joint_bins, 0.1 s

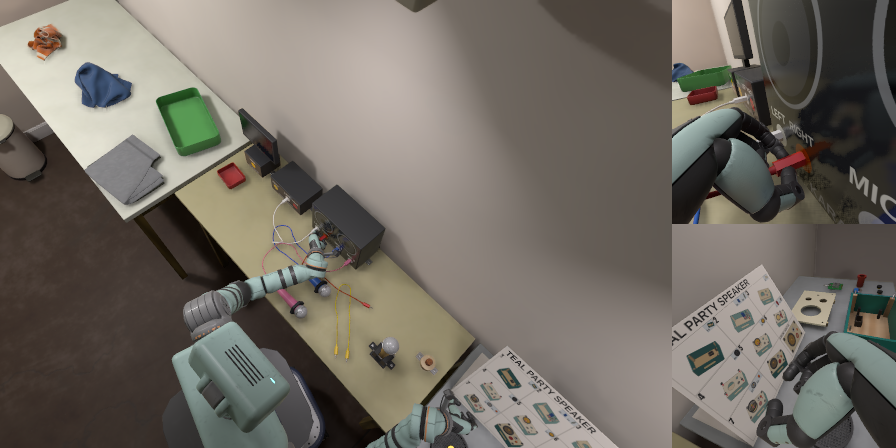R joints 35 12 8 121 40 -136 138, 534 -295 292, 66 30 -69, 26 -95 -17, 13, tips 14 21 90, 14 58 92, 5 36 63. L joints 15 24 -9 84 -9 -89 151, 518 453 31, 62 24 -75, 13 -97 -20, 1, tips 14 -30 90, 15 -49 92, 5 -37 52. Torso joints 302. Base. Camera 136 -146 1464, 28 39 -88, 86 -50 6

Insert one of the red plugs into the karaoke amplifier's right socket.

128 128 128 128 128 128 128 44 128 128 128 128 128 128 128 128 128 129 128 128 127 128 128 128 0 127 136 133 126 120 134 128 128 128 128 128 128 128
